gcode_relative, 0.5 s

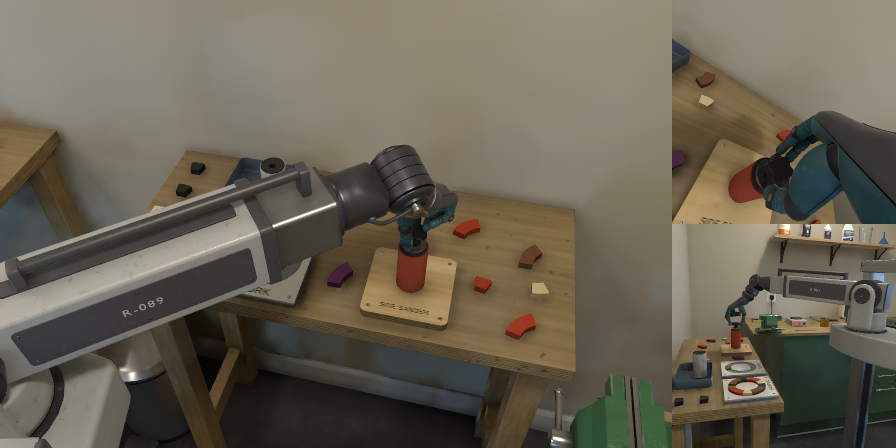R 379 -534 150, -2 0 -100, 88 -48 -2, 39, tips 15 21 122, 24 75 123, 6 74 123, -9 32 78, -18 32 70. Base. Camera -318 -426 883, 70 2 -71, 0 -100 -2

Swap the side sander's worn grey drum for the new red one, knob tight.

G91 G1 X0.1 Y-0.3 Z0.0 A-0.1 B-0.3 C-1.5 S15.0
M100 (thumb) 2.9 26.9 -10.7
M100 (index) -1.0 -13.5 -2.9
M100 (middle) 0.0 -13.9 -5.1
M100 (ring) 0.0 -0.9 -3.5
M100 (little) 0.8 -0.9 -4.1
